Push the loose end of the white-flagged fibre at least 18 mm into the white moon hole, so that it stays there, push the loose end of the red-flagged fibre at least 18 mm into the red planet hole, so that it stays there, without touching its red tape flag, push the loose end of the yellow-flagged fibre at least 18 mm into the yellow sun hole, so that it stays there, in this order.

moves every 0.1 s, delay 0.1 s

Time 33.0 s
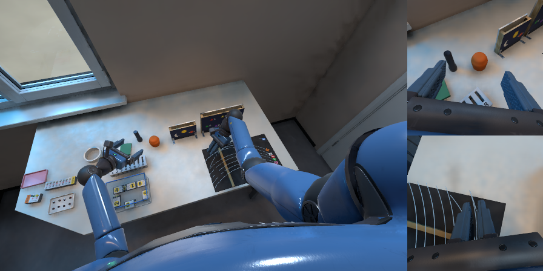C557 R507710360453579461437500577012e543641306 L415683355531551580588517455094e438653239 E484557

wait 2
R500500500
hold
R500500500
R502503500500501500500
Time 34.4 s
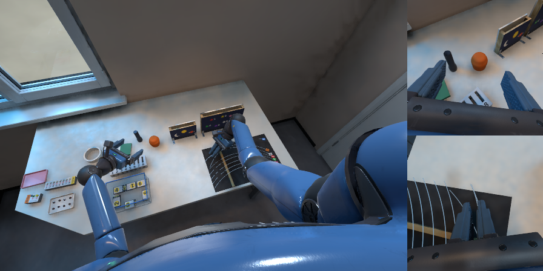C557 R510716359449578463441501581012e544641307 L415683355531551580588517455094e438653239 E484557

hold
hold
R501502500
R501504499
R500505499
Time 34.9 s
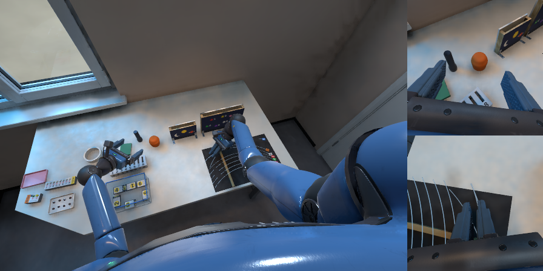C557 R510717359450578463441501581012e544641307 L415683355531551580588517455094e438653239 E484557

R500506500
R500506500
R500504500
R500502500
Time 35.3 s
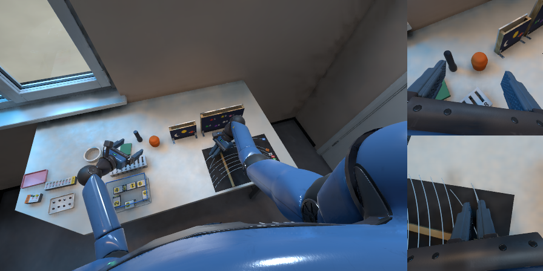C557 R510719359449578463441501581012e544640308 L415683355531551580588517455094e438653239 E484557

hold
hold
R500500500500501500488
hold
hold
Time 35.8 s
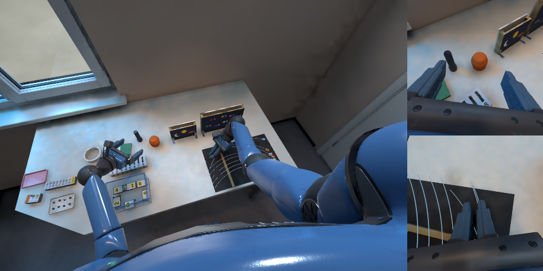C557 R510720359449578463442501581011e544640309 L415683355531551580588517455094e438653239 E484557

hold
hold
hold
hold
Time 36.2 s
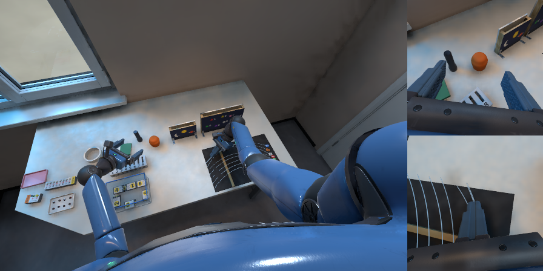C557 R510720359449578463442501581000e544640308 L415683355531551580588517455094e438653239 E484557

R500497500
R501494500
R502489500
R503484500
R503482500
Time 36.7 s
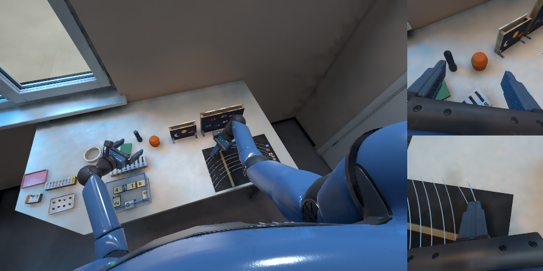C557 R511717359449578463442501581000e544641307 L415683354531551580588517455094e438653239 E484557

R503483500
R502488501
R501493500
R501496500
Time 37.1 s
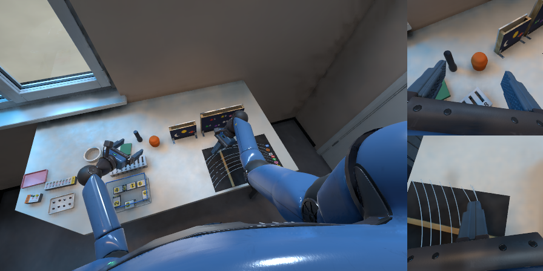C557 R512710360449578463442500581000e545642304 L415683355531551580588517455094e438653239 E484557

hold
hold
hold
R504500502501501500500
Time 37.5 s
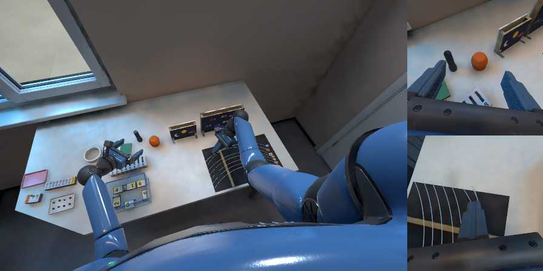C557 R512709359449578463442501581000e545643304 L415683354531551580588517455094e438653239 E484557

R510500504501504500510
R518500508500508499507
R525500512500511498509
R531500515501513498500
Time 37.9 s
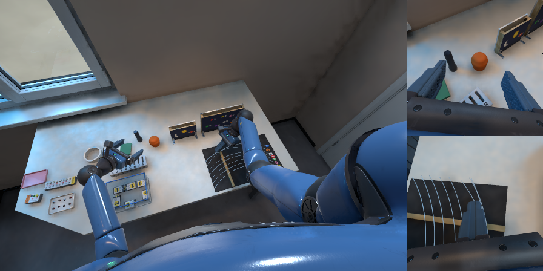C557 R518709362447579468449501586000e547643304 L416683354531551580588517455094e438653239 E484557

R533500516501513498511
R531500515501513498500
R528500514501512498500
R521501510501509499500
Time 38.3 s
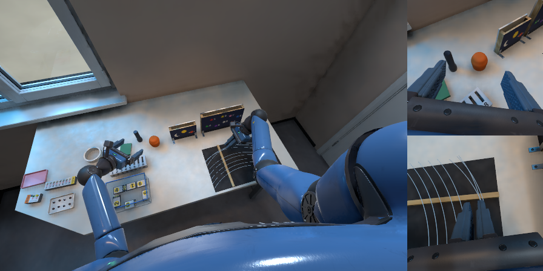C557 R532709369444580480467501595011e553642304 L415683355531551580588517455094e438653239 E484557

R513500506501505499500
R505500503500502499500
R501499501
hold
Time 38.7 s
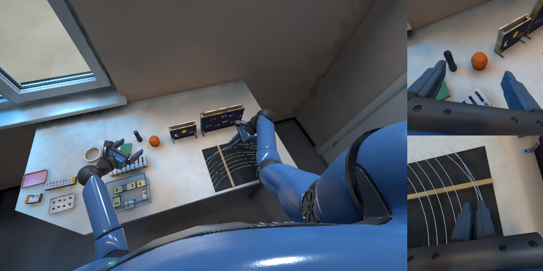C557 R537710371444581484474500597011e555642304 L415683355531551580588517455094e438653239 E484557

R500500500
hold
R500500500
R497504499500500501500
R493510498499499502500
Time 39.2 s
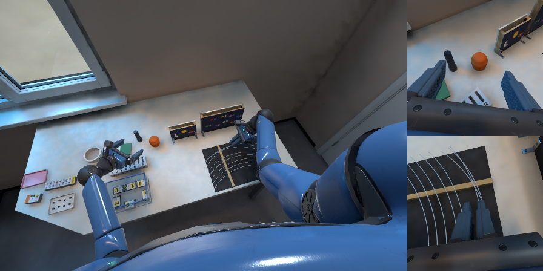C557 R537710371444581484474500597011e555642305 L415683355531551580588517455094e438653239 E484557

R490515498499498503500
R489517498499498504500
R492516498
R497513500
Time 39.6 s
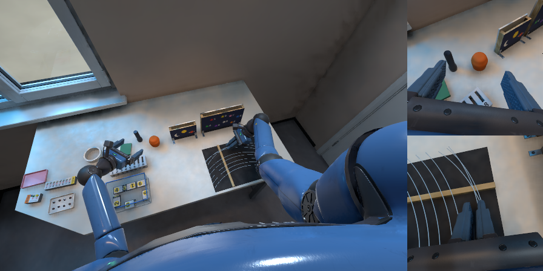C557 R533717371440578482472501596011e555639308 L415683355531551580588517455094e438653239 E484557

R499509500
R499505500
R499503499
hold
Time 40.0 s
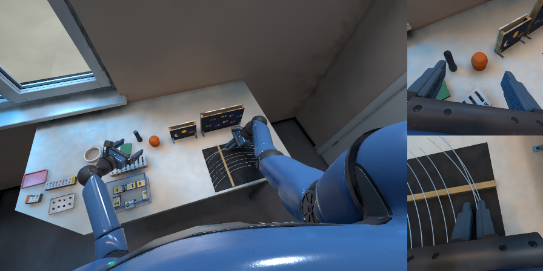C557 R532720370440578482471501596011e555638311 L415683354531551580588517455094e438653239 E484557

hold
R500500500500500500489
hold
hold
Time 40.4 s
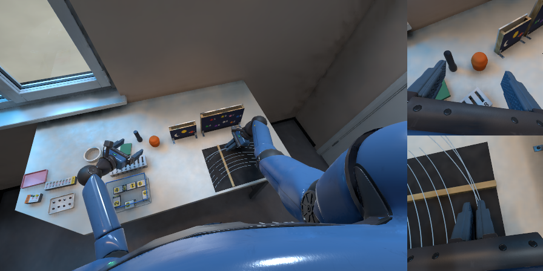C557 R532721370440578482471501596011e555637311 L415683355531551580588517455094e438653239 E484557

hold
hold
hold
hold
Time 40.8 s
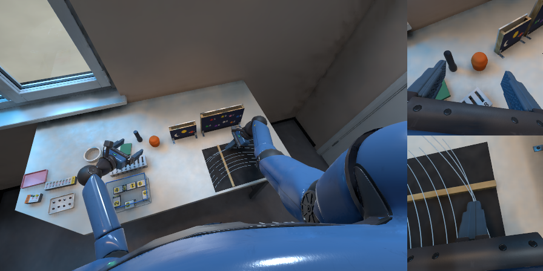C557 R532721370440578482471501596000e555637311 L415683355531551580588517455094e438653239 E484557

hold
hold
hold
hold
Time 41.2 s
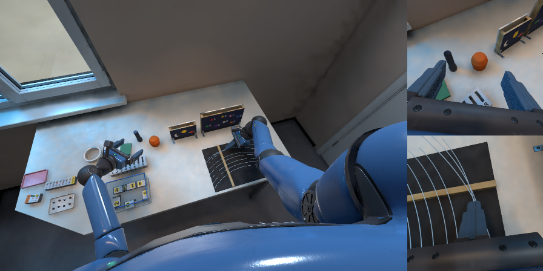C557 R532721370440578482471501596000e555637311 L415683355531551580588517455094e438653239 E484557

R500498499500499500500
R500496497500498500500
R499492496500498502500
R499488494499497503500
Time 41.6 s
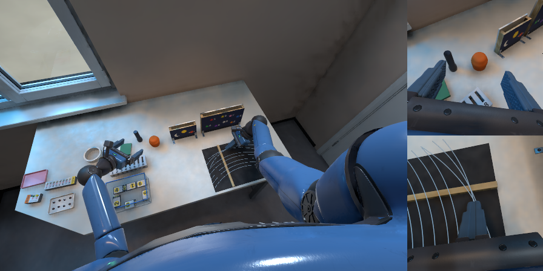C557 R532719370440578481470500595000e555638311 L415683354531551580588517455094e438653239 E484557

R500487492499496503500
R500490491499495502500
R499500492500496500500
R499508494501497498500
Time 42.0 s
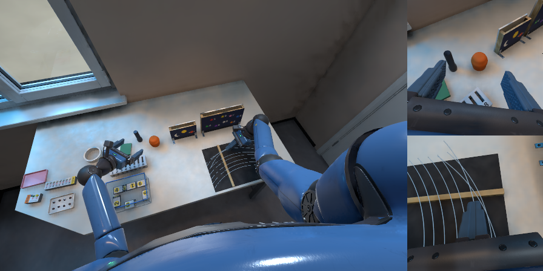C557 R532715367439576476464500593000e555640308 L415683355531551580588517455094e438653239 E484557

R499512496501499497500
R500511499501500498500
R500508500
R501505501500500499512
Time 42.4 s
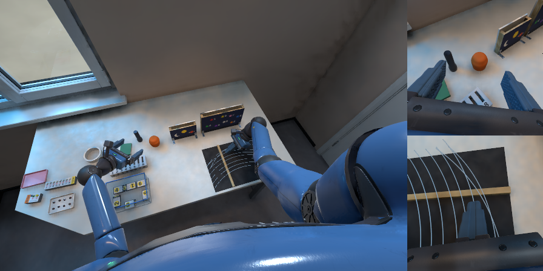C557 R531720365442578476462500593000e554640307 L416683355531551580588517455094e438653239 E484557

hold
hold
hold
hold
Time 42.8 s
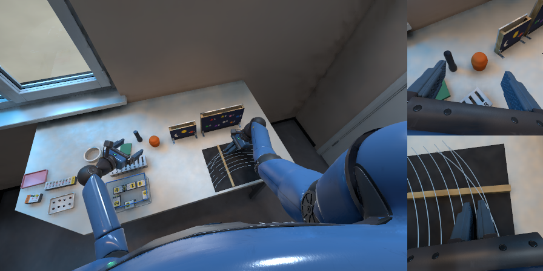C557 R531721365442578476462501593012e554640308 L415683354531551580588517455094e438653239 E484557

R500496500
R499491499
R496487497500498501500
R492483494500495501503
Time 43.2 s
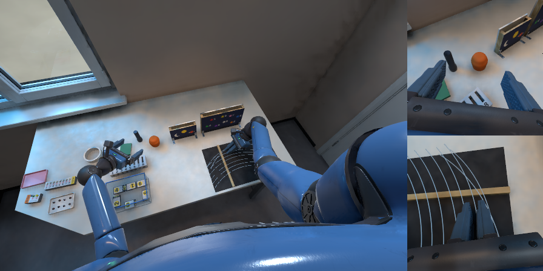C557 R531718365442578476462501593012e554641307 L415683354531551580588517455094e438653239 E484557

R485483490500490500500
R480486486500486500497
R478488485500485500500
R479490485500486500500
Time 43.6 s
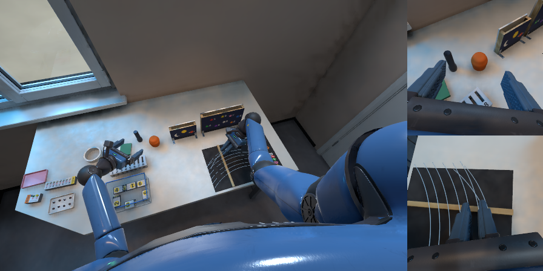C557 R524712360447578467447500585015e550643303 L415683355531551580588517455094e438653239 E484557

R484492489500489500500
R490495493499493500500
R495497496
hold
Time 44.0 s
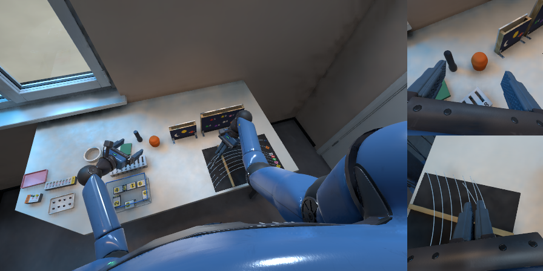C557 R518709356453578459436501577008e547643302 L416683355531551580588517455094e438653239 E484557

R500500500500500501500
hold
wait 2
R500500500500500500528
hold
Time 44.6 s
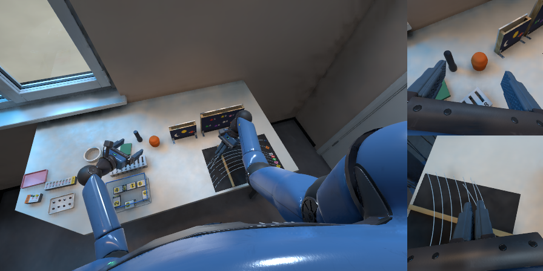C557 R518709356452578459436500577008e547643302 L415683355531551580588517455094e438653239 E484557

hold
hold
hold
hold
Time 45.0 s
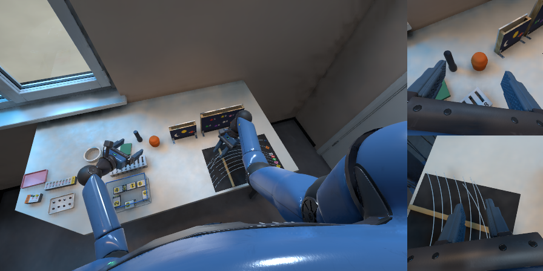C557 R518709356452578459436500576036e547643302 L415683355531551580588517455094e438653239 E484557

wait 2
R498501498500500500472
R495503496500499500500
R492505493500498500500
R489507491500497500500
